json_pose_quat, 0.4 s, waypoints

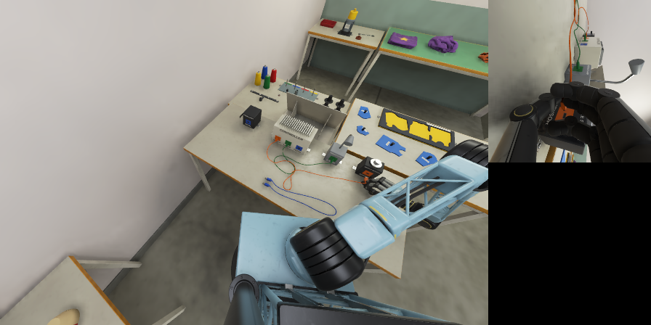R 485 -474 68, 73 64 -23, 19 14 97, 1, tips 0 -26 181, 30 -18 148, 0 -1 167, -30 -22 139. Base. Camera 8 210 932, 53 5 -85, 9 -100 0
{"arm": {"position": [0.485, -0.474, 0.068], "rotation": [0.252, 0.330, 0.713, 0.565], "gripper": 0.001, "thumb": [0.000, -0.026, 0.181], "index": [0.030, -0.018, 0.148], "middle": [0.000, -0.001, 0.167], "ring": [-0.030, -0.022, 0.139]}, "base": [0.000, 0.000, 0.000]}

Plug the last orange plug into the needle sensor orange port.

{"arm": {"position": [0.506, -0.487, 0.066], "rotation": [0.251, 0.328, 0.715, 0.565], "gripper": 0.000, "thumb": [0.000, -0.009, 0.175], "index": [0.030, -0.018, 0.147], "middle": [0.000, -0.016, 0.157], "ring": [-0.030, -0.022, 0.138]}, "base": [0.000, 0.000, 0.001]}
